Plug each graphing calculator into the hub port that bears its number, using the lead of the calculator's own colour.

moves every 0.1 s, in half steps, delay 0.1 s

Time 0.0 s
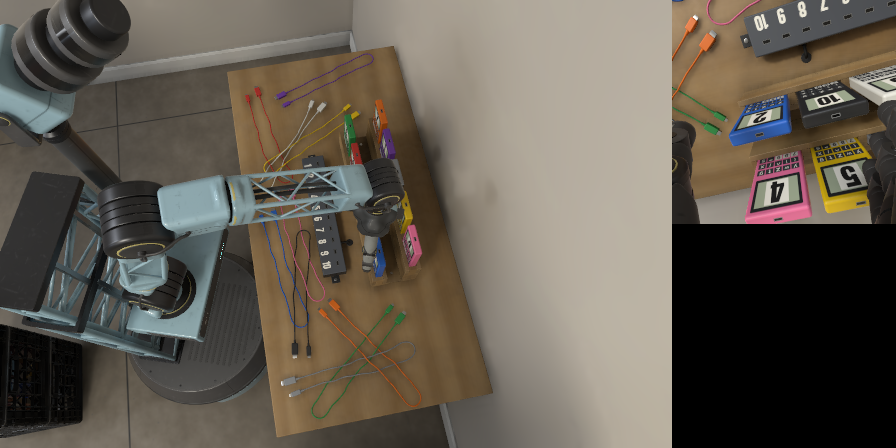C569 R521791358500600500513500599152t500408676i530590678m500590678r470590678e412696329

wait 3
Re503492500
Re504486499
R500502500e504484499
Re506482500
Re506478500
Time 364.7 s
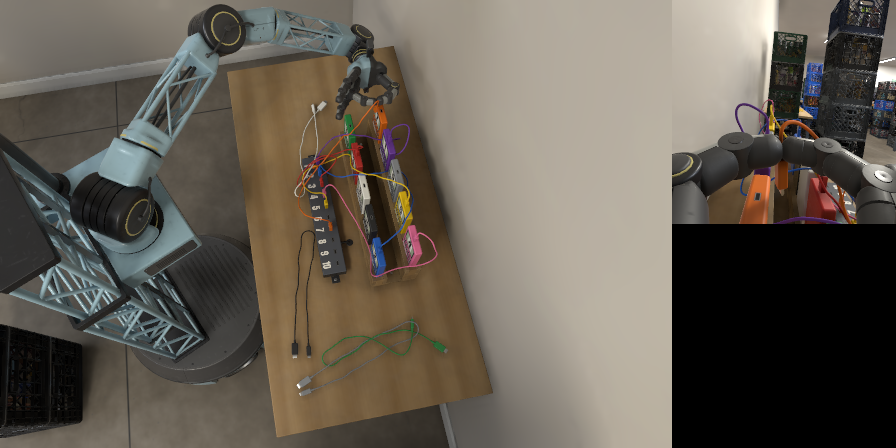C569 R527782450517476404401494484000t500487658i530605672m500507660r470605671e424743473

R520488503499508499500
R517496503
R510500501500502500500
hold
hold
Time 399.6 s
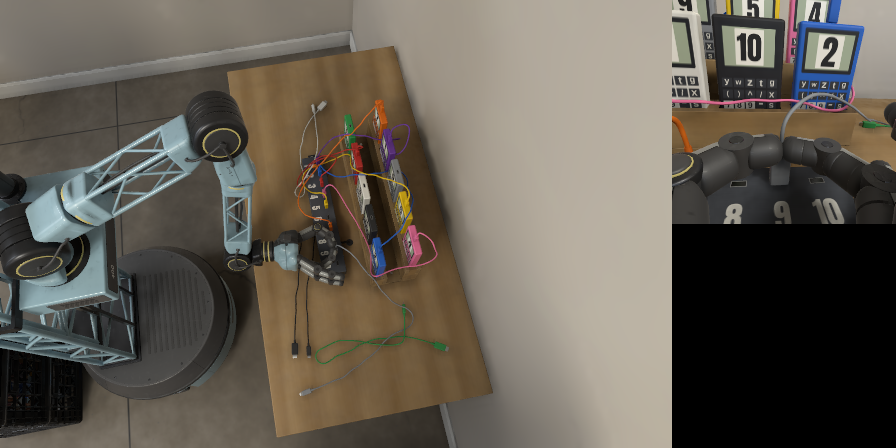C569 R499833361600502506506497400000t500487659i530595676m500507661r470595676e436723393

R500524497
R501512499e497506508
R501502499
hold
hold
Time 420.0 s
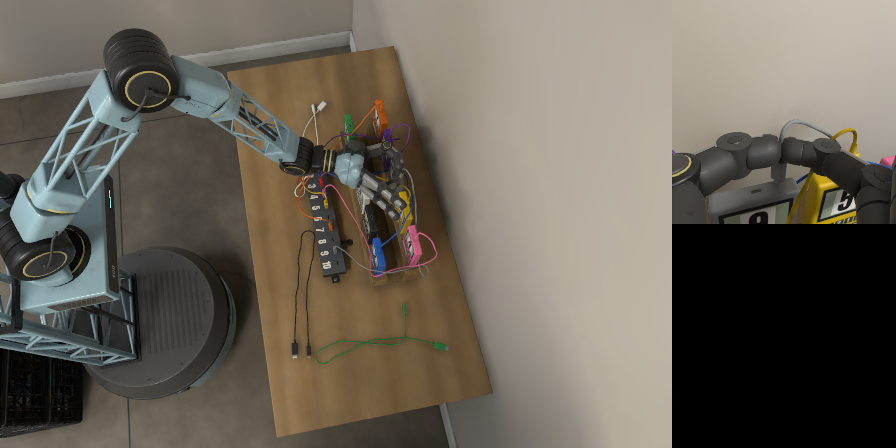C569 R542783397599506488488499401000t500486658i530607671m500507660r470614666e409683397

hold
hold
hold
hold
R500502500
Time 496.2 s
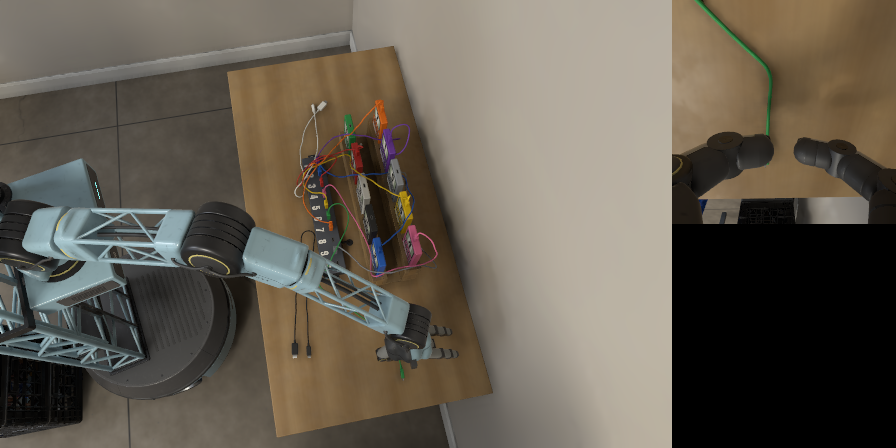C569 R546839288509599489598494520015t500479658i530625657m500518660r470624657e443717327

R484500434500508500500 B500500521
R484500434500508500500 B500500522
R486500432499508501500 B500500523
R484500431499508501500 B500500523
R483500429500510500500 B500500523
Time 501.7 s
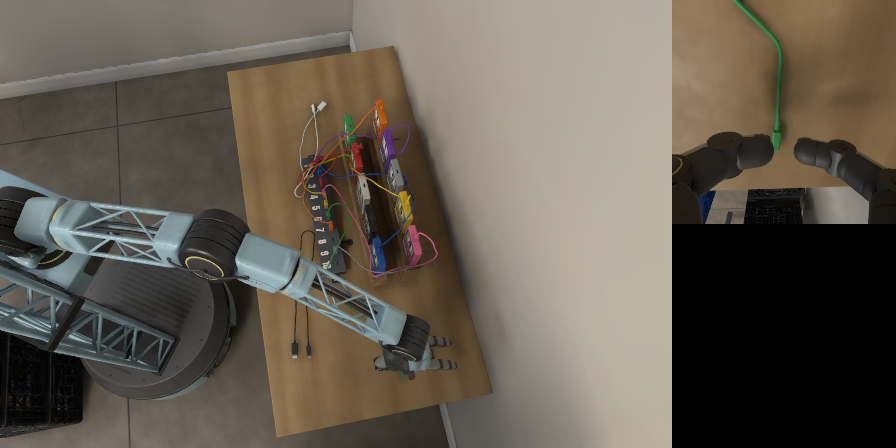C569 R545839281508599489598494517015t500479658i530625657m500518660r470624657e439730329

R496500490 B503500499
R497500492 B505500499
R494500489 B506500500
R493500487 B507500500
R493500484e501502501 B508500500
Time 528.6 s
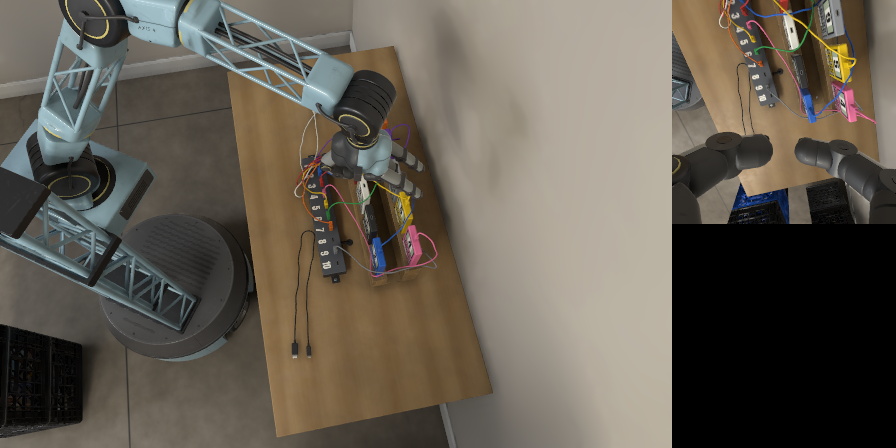C569 R511733367502600504598499480017t500479657i530625657m500519660r470625657e405657411

R513502473499532499500
R503500492
R497500500500500500500
R499500501
hold
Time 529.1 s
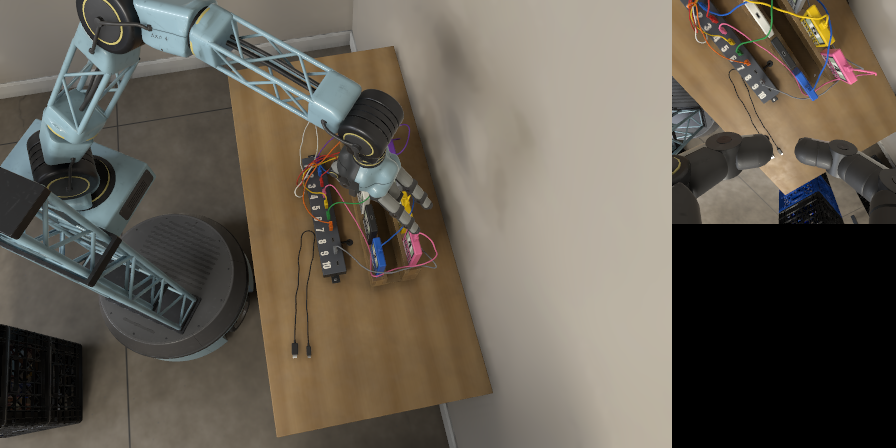C569 R514733360503600503588498453017t500479657i530625657m500519660r470625657e409660411

R503500492500510500500
R514502466499540499500
R527508442500566500500
R531512435500574500500
R531514435500574500500
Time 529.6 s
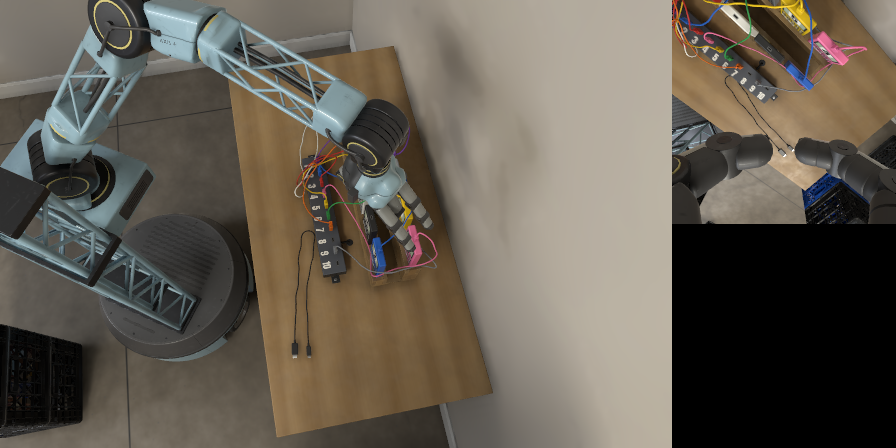C569 R517734353504600502573499431017t500479657i530625657m500519660r470625657e415664409

R530514439503576500500e554548480
R531520441503576500500e555552476
R533524445503574503500e555554467
R534526446504574504500e554558458
R535530448507576504500e552560448
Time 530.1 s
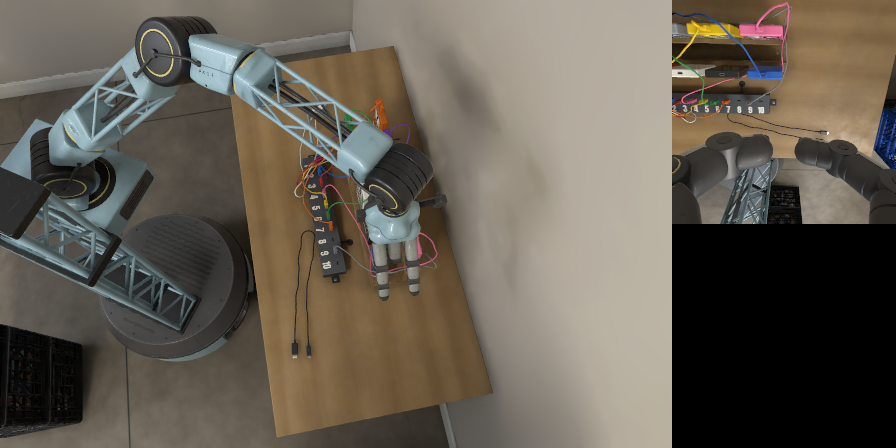C569 R526738337503600501510501400017t500479657i530625657m500519660r470625657e430678402

R537538449508576506500
R540542452510574504500
R541548456513572504500
R542554460516570504500
R545564463518570501500
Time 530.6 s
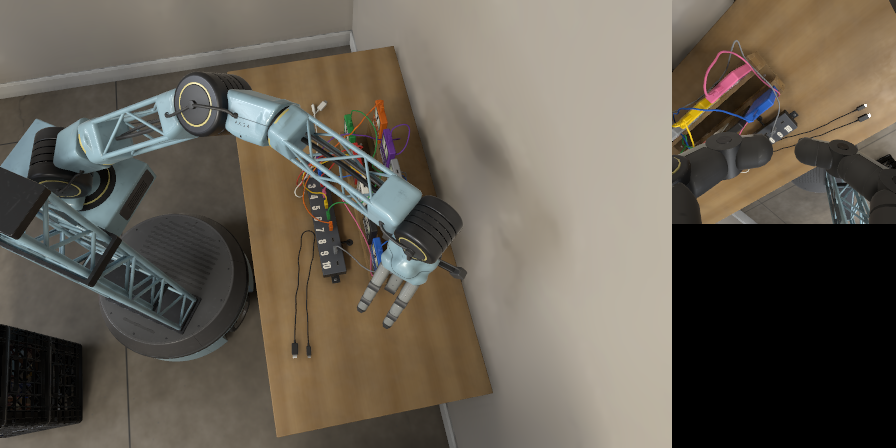C569 R536749324500600509443507418017t500479657i530625657m500519660r470625657e443695384

R548574466520566500500
R551582475520560497500
R554594483518548496500
R552594493516534496500e518568459
R545584500513516496500e516568465
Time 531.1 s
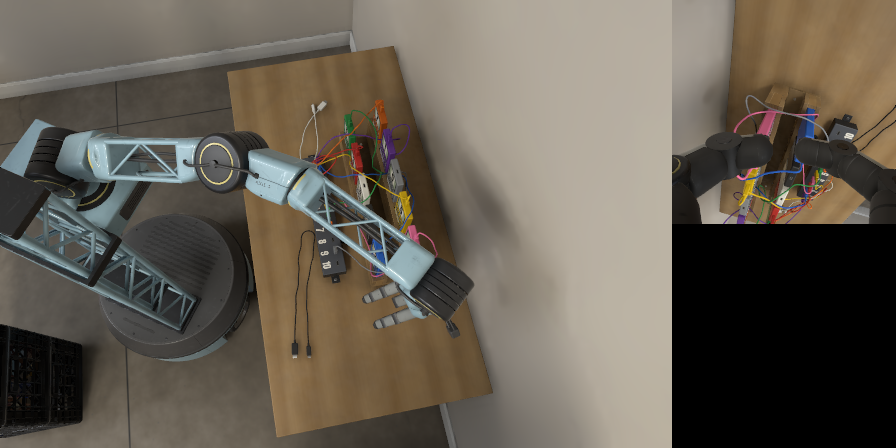C569 R549770316508597524408516465017t500479657i530625657m500519660r470625657e449713365

R537568503508504494500
R525548503
R516530504
R507514504501500499500
R501502501
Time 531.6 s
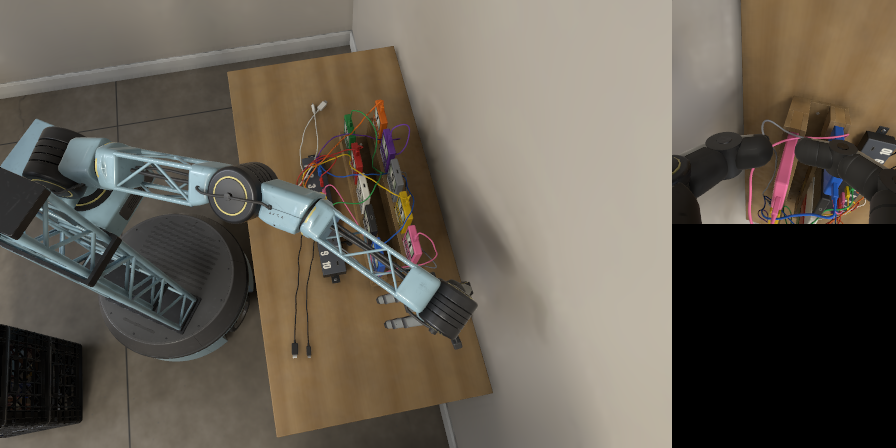C569 R558787316512595530406520473017t500479657i530625657m500519660r470625657e452727357

hold
hold
hold
R506514506499498499500t500499500m500501500
R514530511499496499500m500502500
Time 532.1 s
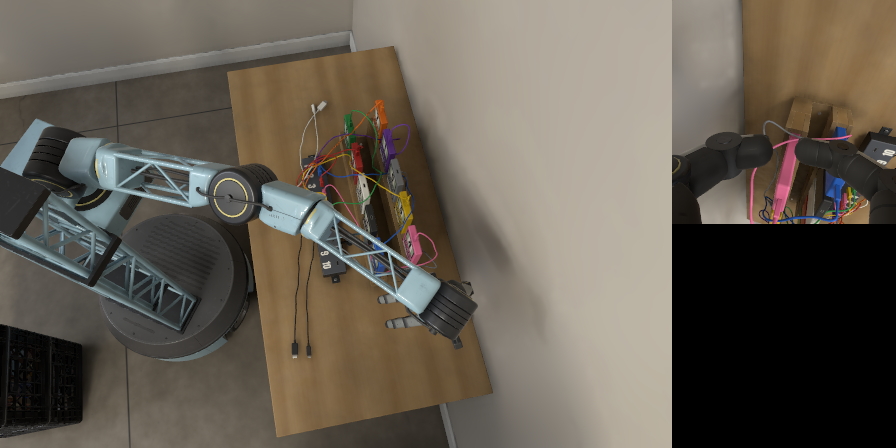C569 R559787317512595530406521473017t500479657i530625657m500519660r470625657e452728356

R521548521497492500500
R524560527497490500500m500501500
R523564537497488497500
R521562541496488496500
R520558548496488499500
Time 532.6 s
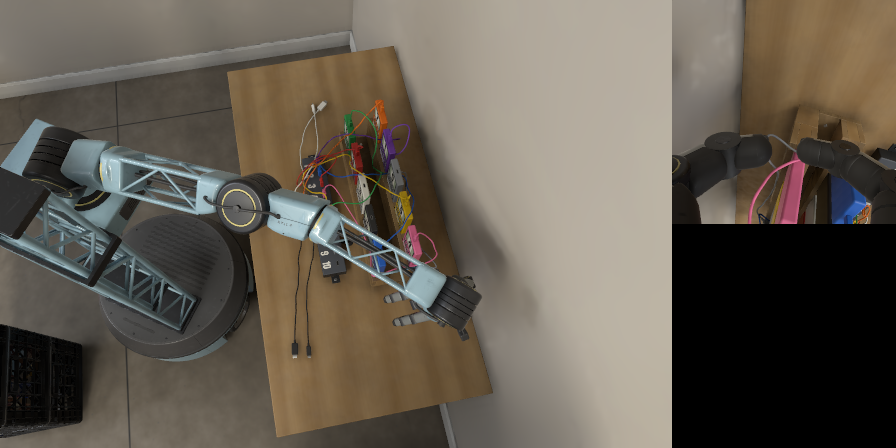C569 R564800323510595529409521465019t500478657i530625657m500521660r470625657e454737356

R517556548496490499500
R513548544
R507534541
R504524530
R503516520
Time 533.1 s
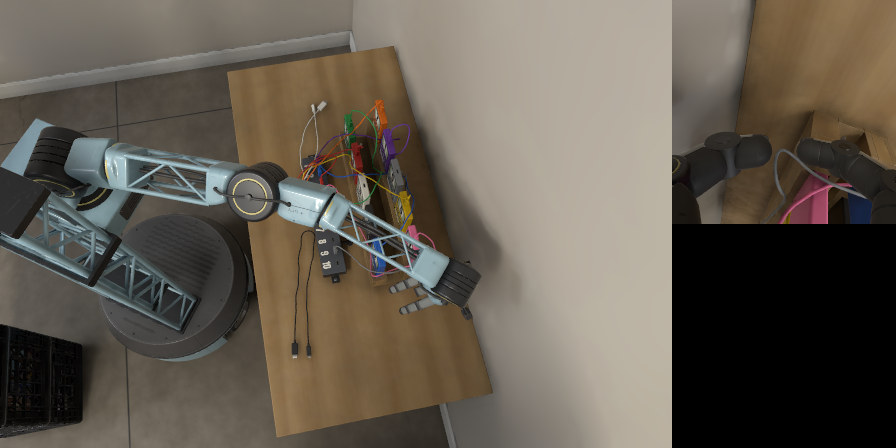C569 R568814335510596527412521458019t500478657i530625657m500521660r470625657e457742365

R500506511
hold
hold
hold
R497504508500496500500
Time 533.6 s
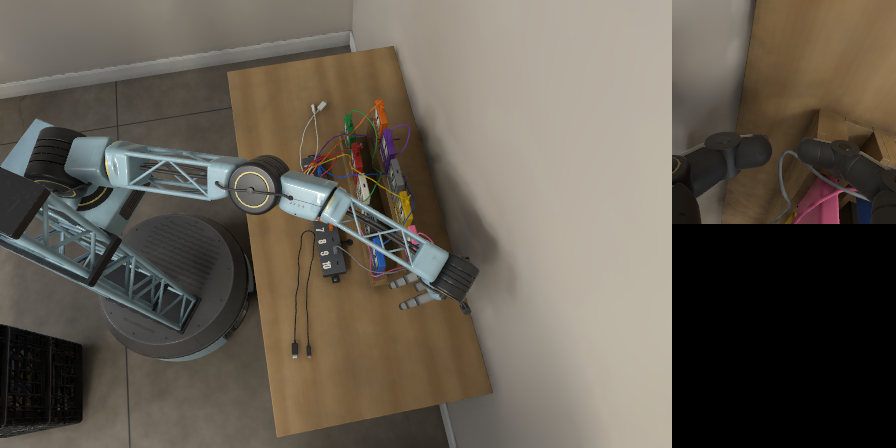C569 R569816337510596527411521459019t500478657i530625657m500521660r470625657e457742368

R492506517500494500500
R492508523500494500500e504494533
R490508524500494500500
R492510520500494503500
R492506517
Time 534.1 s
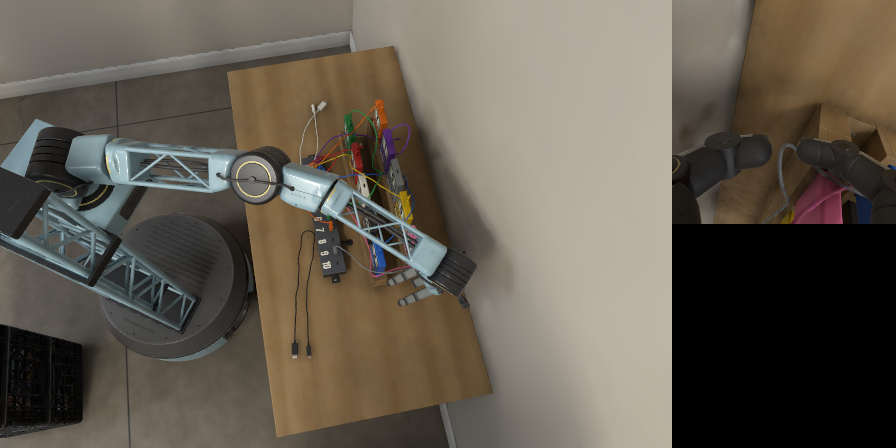C569 R567818342509596528413521455019t500478657i530625657m500521660r470625657e458740374

R494504511500496500500
R496500510
hold
hold
R500500500
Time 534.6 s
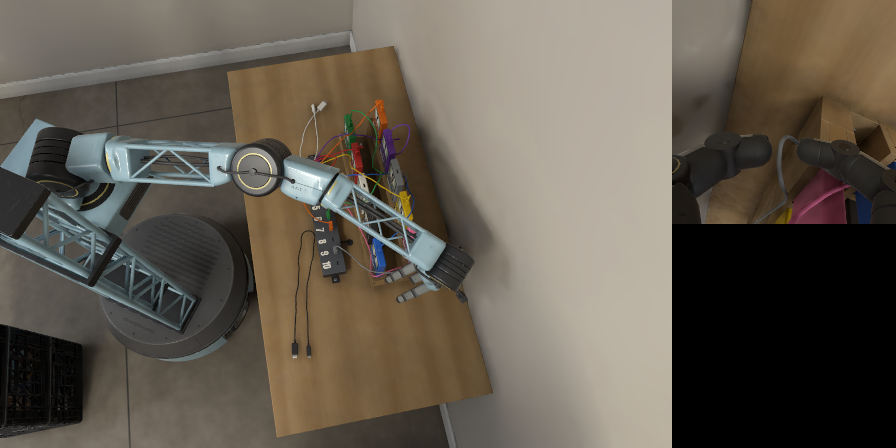C569 R566819345508596528415521452019t500478657i530625657m500521660r470625657e458739377

hold
Rt500502500m500498500
Rt500505500m500495500
hold
Rm500495500
Rt500503500m500495500
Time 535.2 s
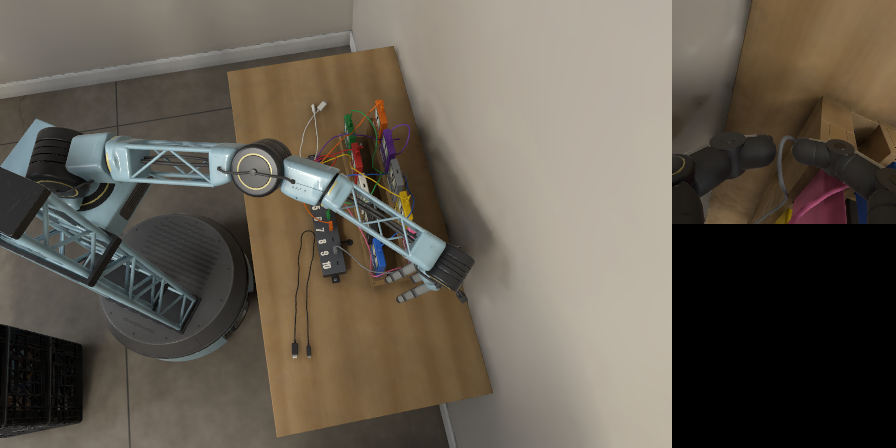C569 R566819344508596528415521452011t500482657i530625657m500516660r470625657e458739377

Rt500503500m500495500
Rt500503500m500495500
Rt500504500m500495500
Rt500504500m500495500
Rt500504500m500495500
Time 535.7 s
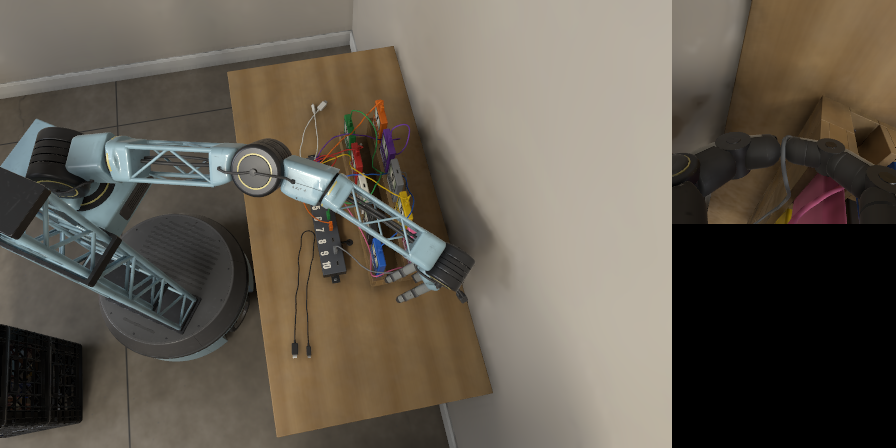C569 R566819345508596528415521452000t500486658i530625657m500509660r470625657e458739377

Rt500504500m500494500
Rt500505500m500494499
Rt500502498i500499501m500495497r500499501
Rt500505496i500495505m500491494r500495504
Rt500507495i500493506m500488492r500493506
Ri500493506r500492506
Ri500492506m500489494r500492506
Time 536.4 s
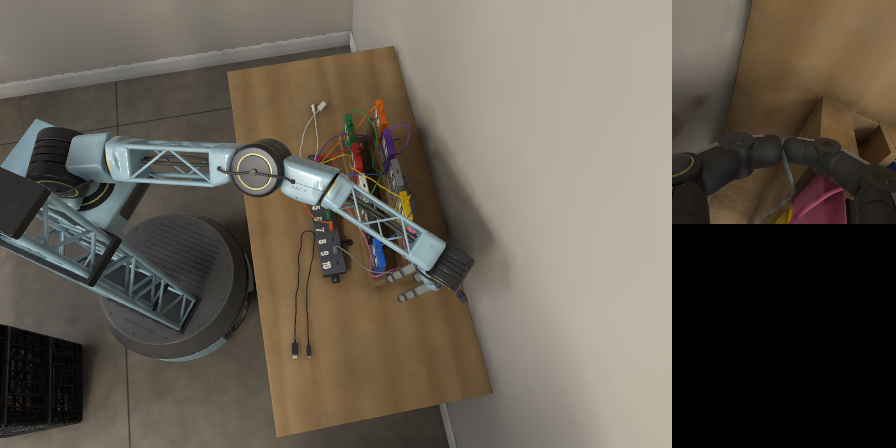C569 R566819345508596528415521452000t500488658i530619662m500507661r470619661e458739377

Ri500492506r500492506
Ri500492506r500492505
Ri500492505r500492505
Ri500493504r500492505
Ri500495503r500492505
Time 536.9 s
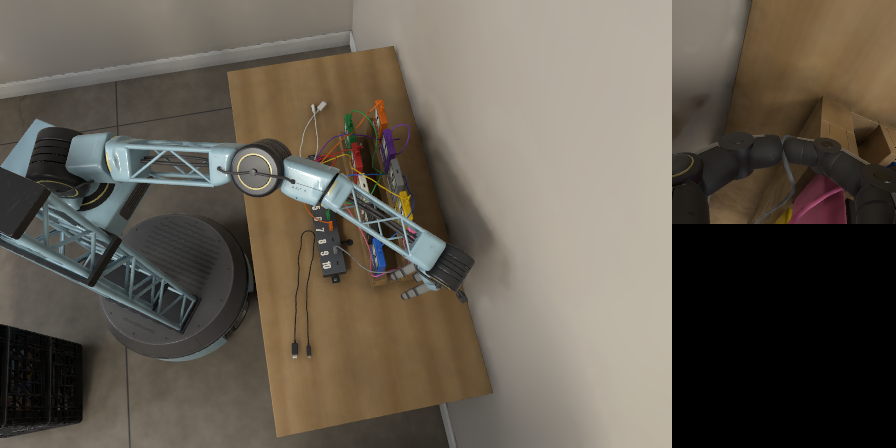C569 R566819344508596528415521452000t500488658i530607670m500507661r470607669e458739377

Ri500494503r500492504
R500500497i500494503r500491504
R500500494r500493503
R501500487i500495502
R501498482
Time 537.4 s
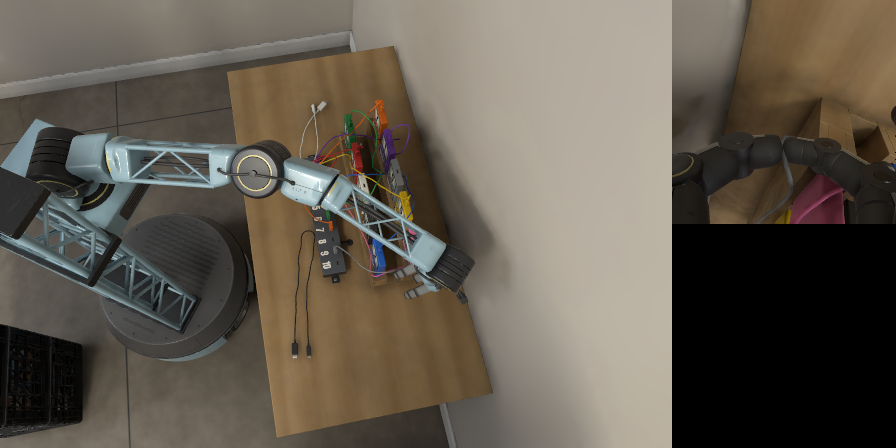C569 R566819344507596528415521452000t500488658i530599674m500507661r470596675e458739377

R501500473i500496502
R503500472
R503500477
R501498482
R500498492
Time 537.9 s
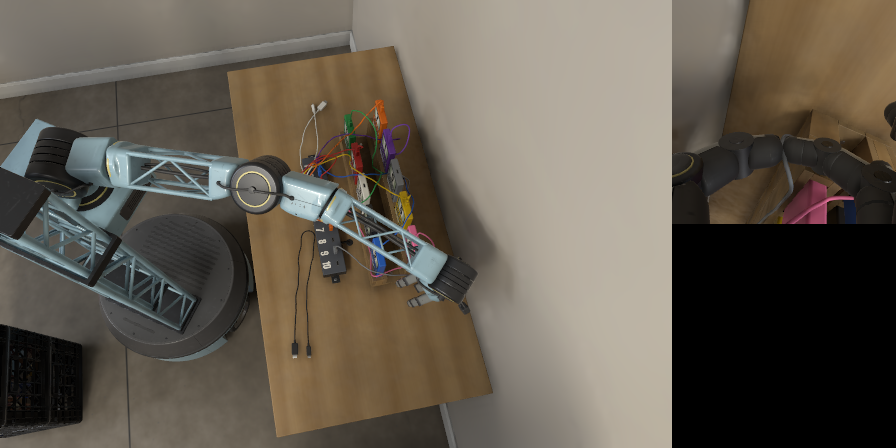C569 R567819337507596528415520452000t500488658i530595676m500507661r470595676e458743369

hold
hold
hold
hold
R497498489500502500500
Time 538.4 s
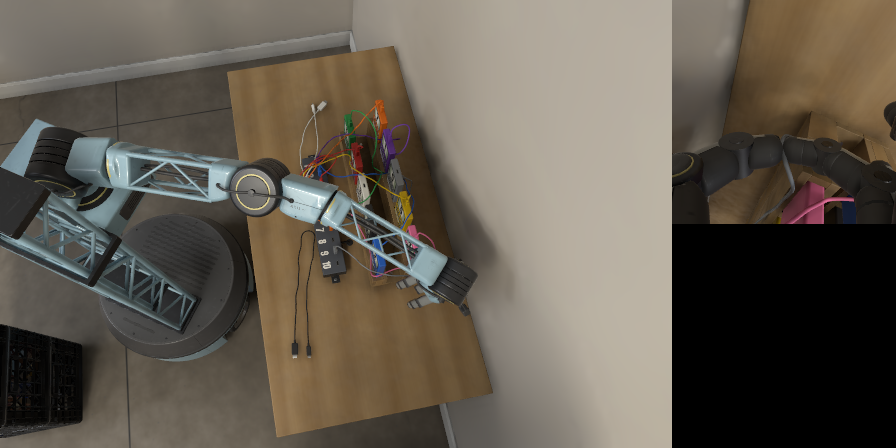C569 R566819337507596528415521452000t500488658i530595677m500507661r470595676e458744368

R494498477497506500500
R492498463494514500500
R489496458492520500500
R486496452489524500500
R483498452487526501500
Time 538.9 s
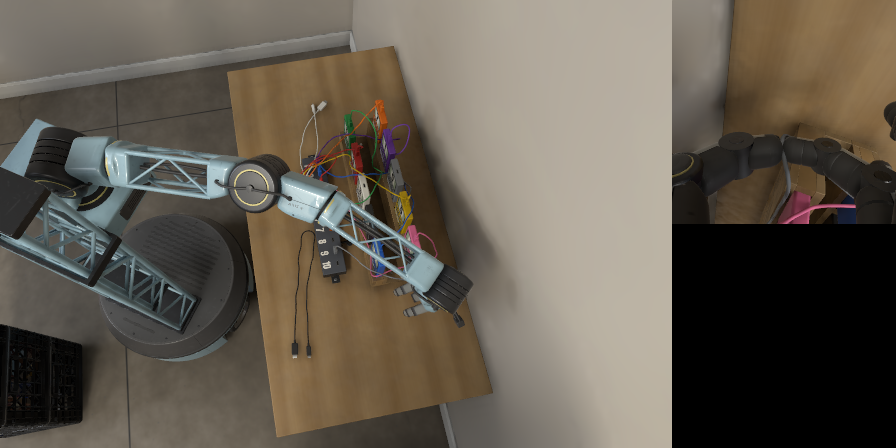C569 R565819328510597523410519462000t500488658i530595677m500507661r470595676e457741369

R482500456487528504500e500488528
R479498456487528504500e503492528
R477500455487526504500
R477500458487524504500
R479502462490518504500
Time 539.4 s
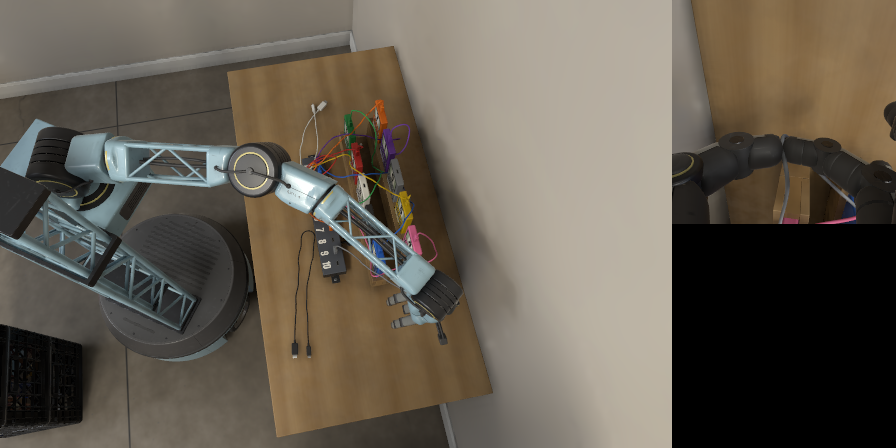C569 R558819314511599508402512486000t500488658i530595677m500507661r470595676e458736376

R482502470494512503500
R486502477497508503500
R492500486
R494500494497502500500
hold
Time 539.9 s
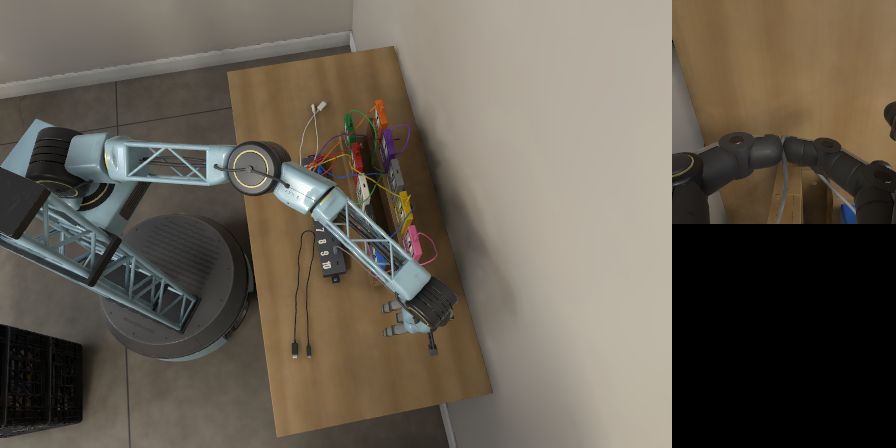C569 R555819309510599505401510492000t500488658i530595677m500507661r470595676e457736375

hold
hold
hold
hold
hold
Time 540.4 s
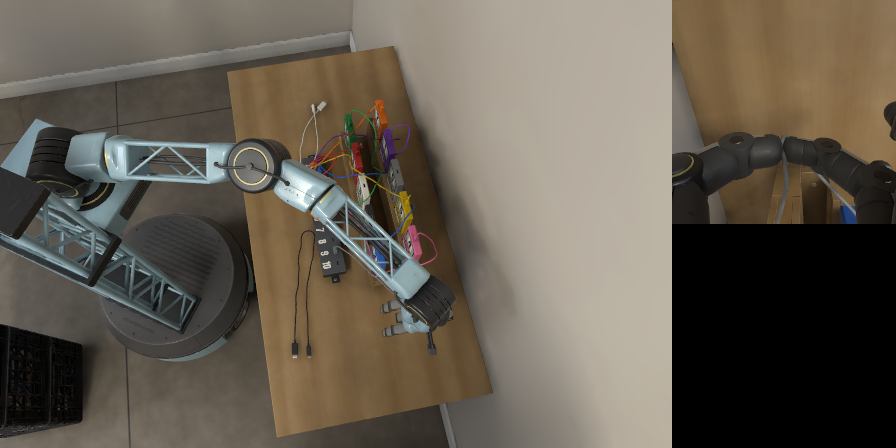C569 R555819309510599504401510493000t500488658i530595677m500507661r470595676e457735376

R492498492
R480496483501504501500
R469492475500508503500
R460490469497512503500
R458490469497516503500
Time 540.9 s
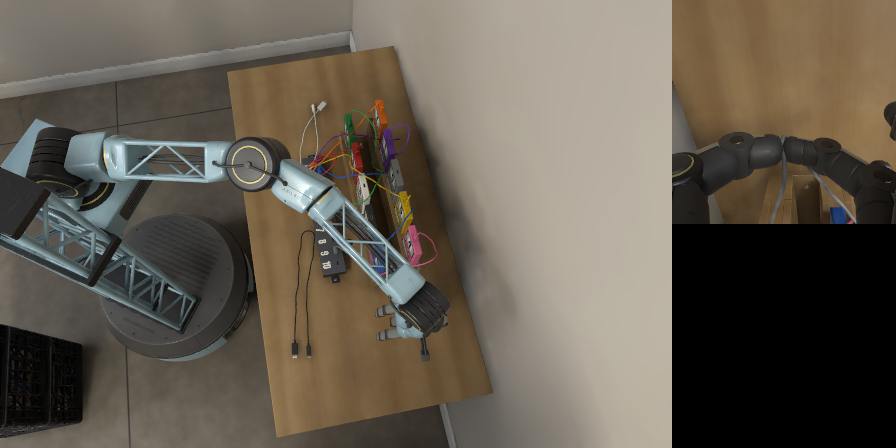C569 R550819304509600503400509497000t500488658i530595677m500507661r470595676e457733376

R456490467499518504500e497490511
R455492466499518507500
R455492469497518506500
R453490470497516506500
R455488472499514504500
